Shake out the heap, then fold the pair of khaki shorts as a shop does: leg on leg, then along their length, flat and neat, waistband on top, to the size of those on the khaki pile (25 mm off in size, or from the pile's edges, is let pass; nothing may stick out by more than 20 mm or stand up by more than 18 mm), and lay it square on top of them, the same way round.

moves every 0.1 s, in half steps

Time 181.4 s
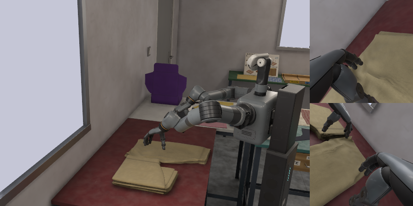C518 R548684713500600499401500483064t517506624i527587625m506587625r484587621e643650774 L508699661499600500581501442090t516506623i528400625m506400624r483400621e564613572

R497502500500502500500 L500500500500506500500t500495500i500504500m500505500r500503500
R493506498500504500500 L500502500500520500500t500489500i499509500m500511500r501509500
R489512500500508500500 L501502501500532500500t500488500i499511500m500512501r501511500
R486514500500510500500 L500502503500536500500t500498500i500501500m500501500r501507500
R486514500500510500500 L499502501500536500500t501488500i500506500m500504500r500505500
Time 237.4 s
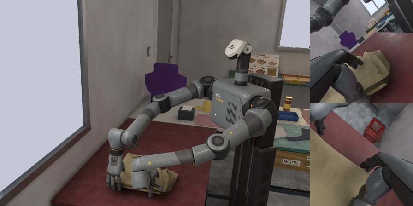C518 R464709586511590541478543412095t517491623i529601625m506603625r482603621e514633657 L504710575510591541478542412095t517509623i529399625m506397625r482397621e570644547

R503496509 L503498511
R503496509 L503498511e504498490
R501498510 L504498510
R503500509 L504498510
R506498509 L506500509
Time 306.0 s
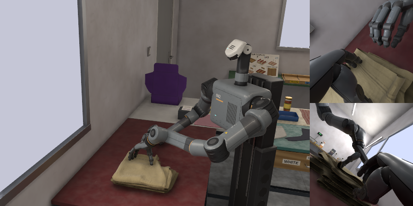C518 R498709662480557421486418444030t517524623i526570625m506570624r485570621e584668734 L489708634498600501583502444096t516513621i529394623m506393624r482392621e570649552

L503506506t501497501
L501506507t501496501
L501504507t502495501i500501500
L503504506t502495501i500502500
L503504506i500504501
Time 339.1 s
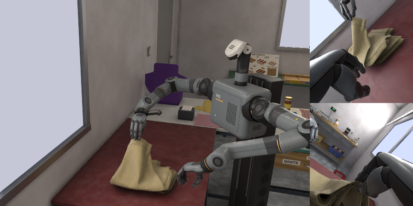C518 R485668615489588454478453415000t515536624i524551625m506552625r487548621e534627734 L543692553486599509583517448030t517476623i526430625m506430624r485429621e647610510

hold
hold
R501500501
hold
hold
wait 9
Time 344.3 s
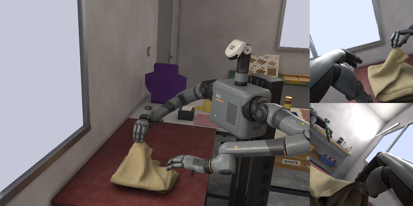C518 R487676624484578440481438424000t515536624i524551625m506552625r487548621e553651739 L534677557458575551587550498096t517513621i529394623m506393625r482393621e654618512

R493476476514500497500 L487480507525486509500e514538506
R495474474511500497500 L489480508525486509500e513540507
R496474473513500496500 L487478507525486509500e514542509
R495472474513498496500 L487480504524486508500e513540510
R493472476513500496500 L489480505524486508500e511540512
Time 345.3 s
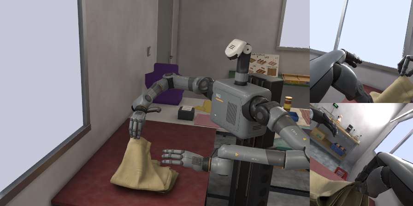C518 R484664611490591460478458412000t515536624i524551625m506552625r487548621e529620731 L526665560434540563573552544096t517513621i529394623m506393625r482393621e659639518

R492476466513500496500 L486486508524484508500
R492476466513500496500 L486484508524484508500
R492478469514500497500 L486484508525486509500
R492478469514500497500 L486484508524486510500
R494478467513500496500 L486486508524484508500
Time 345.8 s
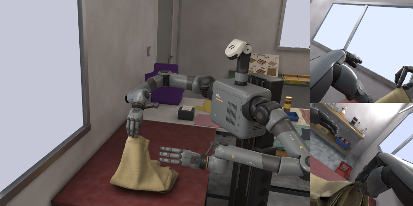C518 R481658601493596473476472407000t515536624i524551625m506552625r487548621e520614720 L521660563421518559560544567096t517513621i529394623m506393625r482393621e657651522

R495478466513500496500 L486484511524484508500
R495478466511500497500 L486484511525486509500e489558535
R492484466511500497500 L486488508525486509500
R492488466511500497500 L486490508524486508500
R492490466511500497500 L484490510524484508500
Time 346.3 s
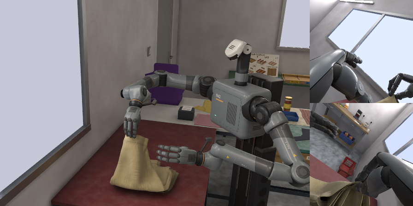C518 R479654592496599484476484404000t515536624i524551625m506552625r487548621e513611708 L517656565413499549547530583096t517513621i529394623m506393625r482393621e654665531

R492490466510500499500 L484490510524484508500
R494490467510500499500 L484490510524486508500
R494490467511500497500 L486490511524486510500
R492490466511500497500 L486490511524484510500
R492492466510500499500 L484490510524484508500
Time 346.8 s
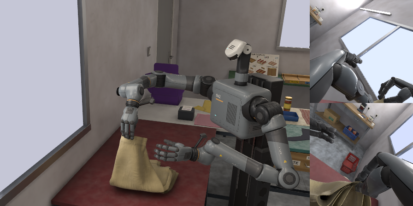C518 R477652583498600495476495403000t515536624i524551625m506552625r487548621e509609694 L512653568408482534532512594096t517513621i529394623m506393625r482393621e648679546

R492490466509500497500 L483490511524486508500
R494490467509500497500 L486490511524486508500
R498494480 L493494507515492505500
R500498494503500500500 L499498501
hold
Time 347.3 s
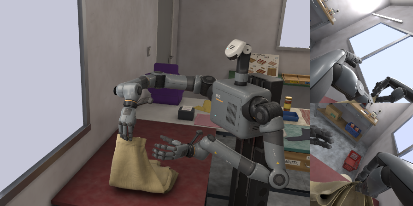C518 R475651578500600500475500403000t515536624i524551625m506552625r487548621e508607685 L509651569406474524525500597096t517513621i529394623m506393625r482393621e643685556

hold
hold
hold
hold
hold
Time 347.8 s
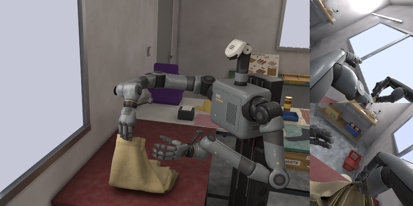C518 R475651578500600500475500403000t515536624i524551625m506552625r487548621e508607685 L509651569406474524525500597096t517513621i529394623m506393625r482393621e643685556

hold
hold
hold
hold
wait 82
R500498500 L488512520500486500500
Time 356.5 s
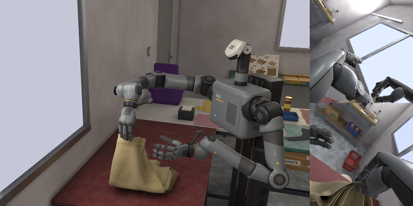C518 R475651578500600500475500403000t515536624i524551625m506552625r487548621e508607685 L509651569406474524525500597096t517513621i529394623m506393625r482393621e643685556

R500496500 L477526539500474500500
L471528550500472500500
R499496504 L471528553500472500500e437510550
R501494501 L471528550500470500500e422502520
L472528546500470500500e415496513
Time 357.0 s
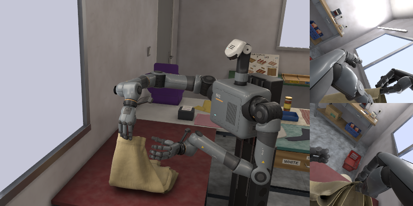C518 R475650579500600500475500403000t515536624i524551625m506552625r487548621e508607685 L502658581403474499499501600096t517513621i529394623m506393625r482393621e628689572

R500496497 L472528546500472500500e412490515
L471524545500474500500e413484517
R500496503 L468510525500484500500e433486514
R501498501 L469498502501494499500e460490508
R501498499499500501500 L469492488
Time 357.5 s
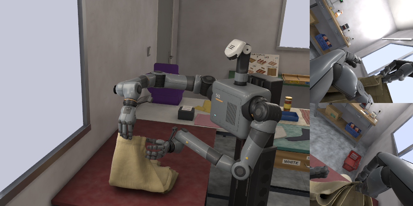C518 R475649579500600500475500403000t515536624i524551625m506552625r487548621e508607685 L495662589405474482481501598096t517513621i529394623m506393625r482393621e609686575

R503498497 L469490488
L468490490
L468490492e468486490
L468490492e461482477
L470492490e468484484
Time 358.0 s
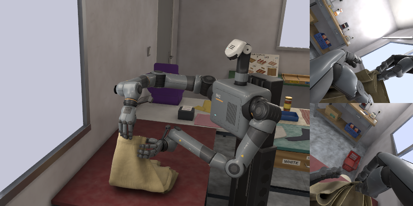C518 R475649578499600499475499403000t515536624i524551625m506552625r487548621e508607685 L485659586405474482481500598096t517513621i529394623m506393625r482393621e600683574

L483494494
hold
L501498501
hold
hold
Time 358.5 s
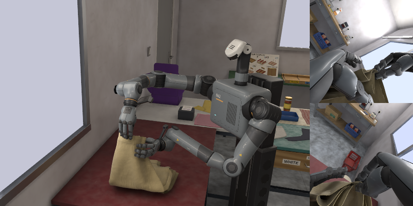C518 R475649578499600499475499403000t515536624i524551625m506552625r487548621e508607685 L483659585405474482481500598096t517513621i529394623m506393625r482393621e598682573

hold
hold
hold
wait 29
L503500500t500495502i500505501m500502500r500502500
L504500499t500492502i499509501m500505500r501506500
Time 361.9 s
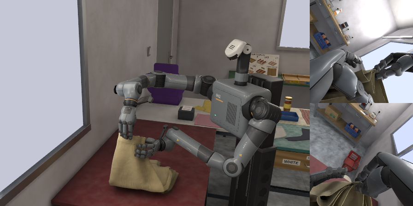C518 R475649578499600499475499403000t515536624i524551625m506552625r487548621e508607685 L483659585405474482481500598096t517510623i529397624m506394625r482395621e598682573

L506500497i499508501m500505500
L506500497t500496500i499506500m500505500r500505500
L506500497t500495500i499505500m500505500r500505500
L506500497t500495500i500505500m500505500r501506500
L506500497t500495500i499505500m500505500r501506500
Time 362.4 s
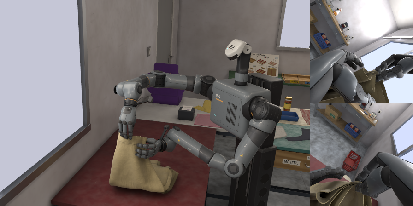C518 R475649578499600499475499403000t515536624i524551625m506552625r487548621e508607685 L484659584405474482481500598079t517501624i528408625m506402625r483404621e599682572

L506498497t500496500i499505500m500505500r501506500
L506498497t500495500i499505500m500505500r501506500
L506500497t500495500i499505500m500505500r500505500
L506500497t500495500i499505500m500505500r500505500
L504498496t500496500i500505500m500505500r500505500
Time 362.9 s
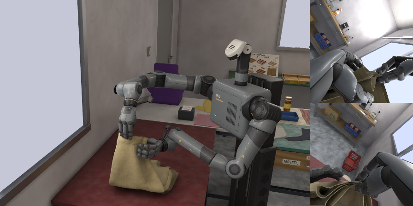C518 R475649578499600499475499403000t515536624i524551625m506552625r487548621e508607685 L485659584405474482481500598064t517494624i527416625m506410625r484413621e601683572

L504498496t500496500i500505500m500505500r500505500
L504500496t500496500i500505500m500505500r500505500
L504500496t500496500i500505500m500505500r500505500
L506500494t499496500i500505500m500505500r500505500
L506498494t499496500i500505500m500505500r500505500
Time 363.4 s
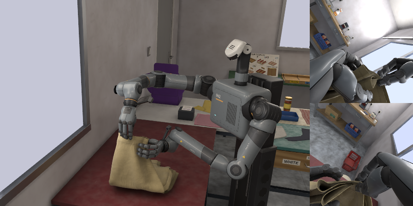C518 R475649578499600499475499403000t515536624i524551625m506552625r487548621e508607685 L487659582405474482481500598051t517488624i526424625m506418625r485421621e602683571

L504498496t500496500i500505500m500505500r500505500
L504500496t500496500i500505500m500505500r500505500
L506500497t500496500i500505500m500505500r500505500
L504498499t500496500i500505500m500505500r500505500
L503498497t500496500i500505500m500505500r500505500
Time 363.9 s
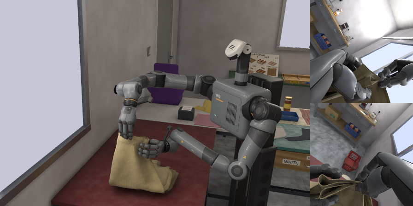C518 R475649578499600499475499403000t515536624i524551625m506552625r487548621e508607685 L488658581405474482481500598038t517483624i525431625m506425625r485428621e603684570

Lt500495500i500505500m500505500r500505500
L504500499t500495500i500505500m500505500r500505500
Lt500495500i500505500m500505500r500505500
L504498499t500495500i500505500m500505500r500505500
Lt500495500i500505500m500505500r500505500
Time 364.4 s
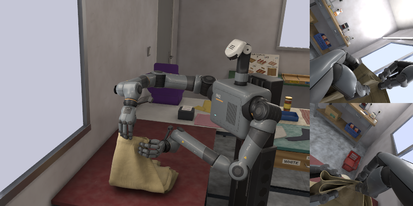C518 R475649578499600499475499403000t515536624i524551625m506552625r487548621e508607685 L488658581405474482481500598023t517476624i525439625m506433625r486436621e604684570

L503500497t500495500i500505500m500505500r500505500
Lt500495500i499505500m500505500r500505500e496496487
Lt500495500i499506500m500505500r500505500
L503498500t500494500i499506500m500505500r500505500e492492483
Lt500494500i499506500m500505500r500505500e492492480
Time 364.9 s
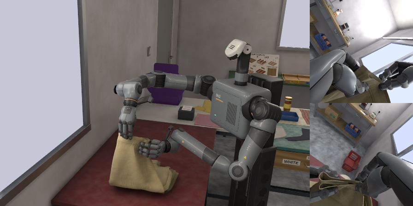C518 R475649578499600499475499403000t515536624i524551625m506552625r487548621e508607685 L489658581405474482481500598008t517468624i524447625m506441625r487444621e603683567

Lt500494500i499507499m500505500r500505500
Lt500493500m500505500r500505500
Lt500492499m500506499r500505500
Lt501496498i500502499m500506499r500505500
Lt501496498m500506499
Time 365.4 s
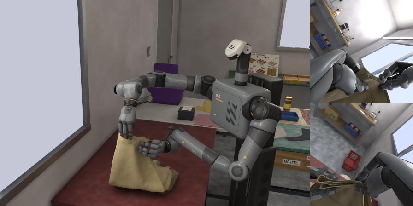C518 R475649578499600499475499403000t515536624i524551625m506552625r487548621e508607685 L489658581405474482481500598004t516470625i524450625m506448625r487451621e603682566

Lm500506499
Lt501488498i500504499m500501499
Lt502482495i499507497m500501498
Lt502476493i499510496m500503497
Lt502477493i499512495
hold
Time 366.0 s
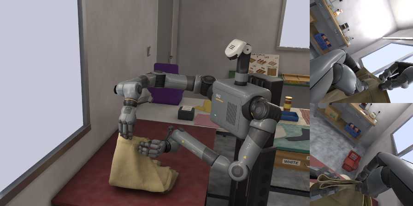C518 R475649578499600500475499403000t515536624i524551625m506552625r487548621e508607685 L489658580405474482481500598003t516467625i524448625m506448625r487452621e603682566

hold
hold
R504500510497500500500 L503498500496514501500
R507500521 L506498503490530501500
R508500526496500501500 L507500504489536500500
R508498523496500501500 L507498504489534500500
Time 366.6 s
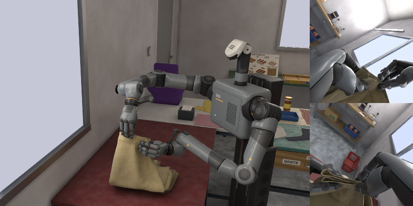C518 R476649582499600497475496403000t515536624i524551625m506552625r487548621e508607690 L490658582404474503502507600003t516467625i524449625m506448624r487452621e608682557

R507500524494500500500 L506496503490534501500e525482437
R505500526494500500500 L504498504490534501500
R505500526496500501500 L503498506489534500500
R507502527496500501500 L504498507489532500500
R509506533491500503500 L507502516486524500500
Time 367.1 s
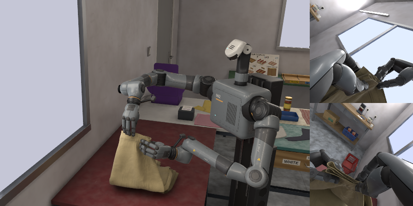C518 R478650589498600491475491403000t515536624i524551625m506552625r487548621e511608699 L491658585410475535532517593002t516467625i524449625m506448624r487452621e614676542

R511512540489500503500 L509508527482514501500
R510512545487500501500 L508512534480508502500
R510514545486500503500 L508512534482506504500
R511514543487500504500 L508512534482506504500
R511514543489500503500 L508510531480508502500
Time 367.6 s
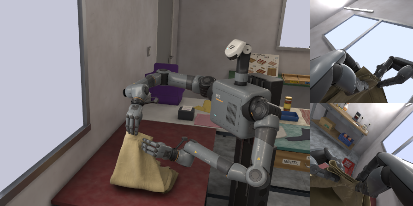C518 R481654601495598479476478405000t515536624i524551625m506552625r487548621e517611715 L493661594413481546538534586002t516467625i524449625m506448624r487452621e614675540

R511514543487500504500 L508510531480508502500
R511516543487498504500 L509512533480508502500
R509520541486498503500 L508516531480508502500e492490491
R508526540483500503500 L505520528480510500500
R506528538484500504500 L504520527479510498500
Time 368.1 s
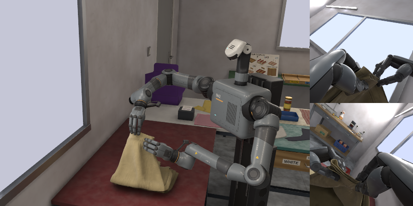C518 R484659611492593465477464409000t515536624i524551625m506552625r487548621e527614728 L495666603418489556544550575002t516467625i524449625m506448624r487452621e613673538

R506528538484500504500 L505518528477510500500
R506528538484500504500 L505518528477510500500
R506528538484500504500 L504520527477510500500
R506528538483500505500 L504520530477510500500
R506530538483498505500 L505520528477508500500
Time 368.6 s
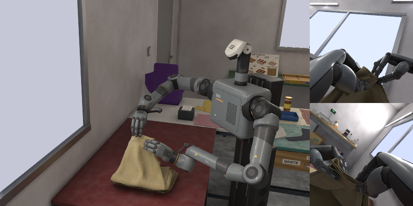C518 R485666620488587452479451415000t515536624i524551625m506552625r487548621e538624738 L497671611423501563550563560002t516467625i524449625m506448624r487452621e611671536

R506538538482500504500 L505524528477508497500
R504544538480500505500 L502530528473506495500
R502546540480500505500 L502532528472506494500
R502546540480500505500 L501532530472506494500
R502544537480500505500 L502532528473504495500e483490494
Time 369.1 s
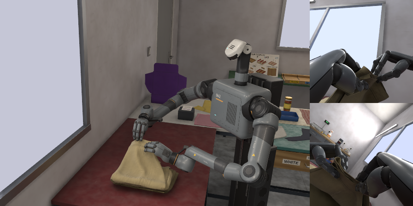C518 R487678631484575435482433428000t515536624i524551625m506552625r487548621e556648741 L497681620427522565556574538002t516467625i524448625m506448624r487452621e608670536

R504544535480500505500 L504532527473504495500e482490495
R504544530484500504500 L502530523475504494500
R502540523487500504500 L504528518476500492500
R504538518489500503500 L505528514476500492500
R504536518489500503500 L505528514479500493500
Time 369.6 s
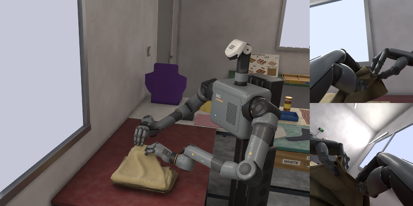C518 R488688637482564425484423438000t515537624i524552625m506553625r487548621e568663737 L498690626430540559560577519002t516467625i524448625m506448624r487452621e604668535

R504538518490500504500 L504528516479500493500
R503536517491500503500 L504524516479498493500
R501522510494500500500 L504516507486500497500
hold
R500498500 L503500497499500499500
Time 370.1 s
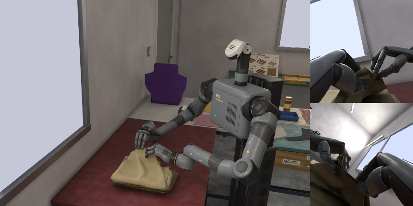C518 R489694640480559421485419443000t515537624i524552625m506553625r487548621e573668733 L499694628431549553562578510002t516467625i524448625m506448624r487452621e600666536

hold
hold
L500500497
hold
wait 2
R496502501503498509500 L499504501499498499500
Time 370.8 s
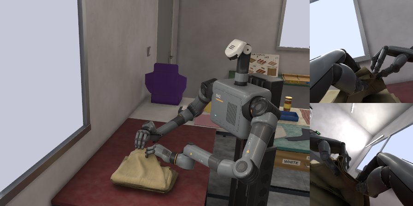C518 R489694640480559422485419443000t515537624i524552625m506553625r487548621e573668733 L499694628431549553563577510002t516467625i524448625m506448624r487452621e600666536

R494506506504498516500 L496508504496498499500
R493506507504500518500 L493510507494498500500
R493506507505500520500 L493510507493498498500
R494506506505498520500 L494510506493498498500
R494506506504498518500 L496510504494498500500
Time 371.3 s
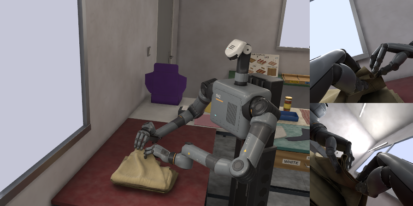C518 R487696642471557423499420441000t515537624i524552625m506553625r487548621e573670731 L497697630431552549563577506002t516467625i524448625m506448624r487452621e597666538

R497508506 L500510506493498498500
R503510506 L504508504493500498500
R506510506501500499500 L507508504493500498500
R506510506500500497500 L508510503493498498500
R504510504 L510510504493498498500
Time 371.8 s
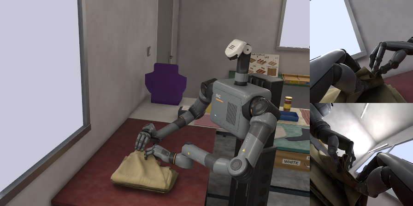C518 R488700643469556423502420440000t515537624i524552625m506553625r487548621e575671731 L498700632430556545563577502002t516467625i524448625m506448624r487452621e596666539

R504512504500498497500 L510510504493500498500
R504512507 L507508504493500498500
R506510506500500497500 L507508504492498500500
R504508504500500494500 L508506503492498500500
R506506503500500494500 L510504502493498498500
